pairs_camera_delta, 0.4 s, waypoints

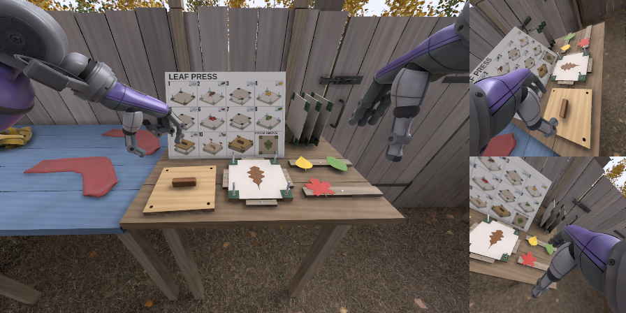R 223 -38 253, 0 82 57, 21 -56 80, 96, tips 15 -12 123, 21 106 124, 4 106 125, -13 107 122. L -164 -21 349, 0 82 57, -73 39 -56, 42, tips 15 -8 117, 15 -86 119, 6 -44 74, -10 -40 66. Base. Head 12 35. Camera 336, 0 -82 -57

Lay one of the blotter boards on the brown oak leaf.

R: position x=+0 y=+0 z=+0 | L: position x=+0 y=+0 z=+1 rotation rx=-0.1 ry=+0.0 rz=+0.0 grip=+1 thumb thumb_x=+0 thumb_y=+0 thumb_z=+0 index index_x=+0 index_y=+0 index_z=+0 middle middle_x=+0 middle_y=+0 middle_z=+0 ring ring_x=+0 ring_y=+0 ring_z=+0 | base forward=+22 left=-58 turn_left=+6.0
